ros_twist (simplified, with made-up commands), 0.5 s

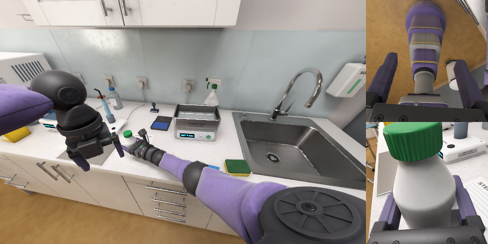R 569 -74 78, 89 45 0, 45 -89 0, 53. L 370 2 242, 0 0 -100, -8 -100 0, 68. Camera 102 -50 500, 65 -46 -60, -58 -82 0

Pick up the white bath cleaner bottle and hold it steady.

right_twist: {linear: {x: -0.114, y: 0.048, z: 0.034}, angular: {x: 0.00, y: 0.00, z: 0.00}}
right_gripper: {position: 0.047}
left_twist: {linear: {x: 0.050, y: -0.028, z: -0.032}, angular: {x: -0.01, y: 0.00, z: 0.00}}
left_gripper: {position: 0.056}
